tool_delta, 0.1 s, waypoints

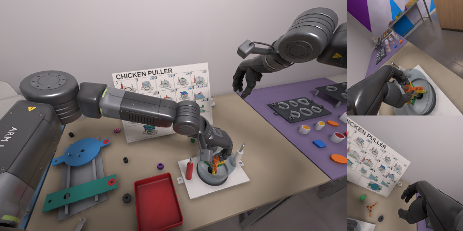R 222 261 418, -1 100 5, -10 -5 99, 24, tips 15 27 125, 24 67 125, 6 66 126, -10 40 66, -21 39 59. L 146 445 287, 4 100 1, -98 4 -19, 16, tips 15 -31 124, 24 -62 125, 6 -61 125, -10 -43 56, -22 -42 51. Base. Camera 547, 0 66 75, 100 0 0

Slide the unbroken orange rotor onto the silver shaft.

R500500500500500501499t500501499i500500500m500500500l499500499 L502501512500500500486t502489497i499506498m500505498r500501500l500500500 B500500500
